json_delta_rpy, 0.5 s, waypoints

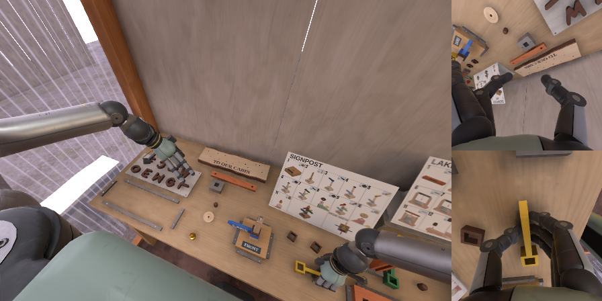R 363 -270 23, -6 0 -100, -100 -3 6, 9, tips 0 -15 146, 23 11 147, 0 11 147, -23 12 147. L 495 372 283, 33 -38 -87, 71 71 -4, 49, tips 0 35 145, 23 -102 129, 0 -32 146, -23 -101 131. Base. Camera 129 31 834, 64 26 -73, 37 -93 0

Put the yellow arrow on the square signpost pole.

{"right": {"position": {"x": -0.5, "y": -0.1, "z": 8.5}, "grip": 0.00, "thumb": {"thumb_x": 0.0, "thumb_y": 23.9, "thumb_z": -12.9}, "index": {"index_x": 0.0, "index_y": -11.6, "index_z": -5.9}, "middle": {"middle_x": 0.0, "middle_y": -12.8, "middle_z": -5.8}, "ring": {"ring_x": 0.0, "ring_y": -13.5, "ring_z": -5.3}}, "left": {"position": {"x": 0.2, "y": -0.1, "z": -0.1}, "thumb": {"thumb_x": 0.0, "thumb_y": 0.6, "thumb_z": 0.0}, "index": {"index_x": 0.0, "index_y": 0.1, "index_z": 0.0}, "middle": {"middle_x": 0.0, "middle_y": 0.7, "middle_z": -0.1}, "ring": {"ring_x": 0.0, "ring_y": -2.0, "ring_z": -1.4}}, "base": {"forward": 0.1, "left": 0.2, "turn_left": 0.0}}
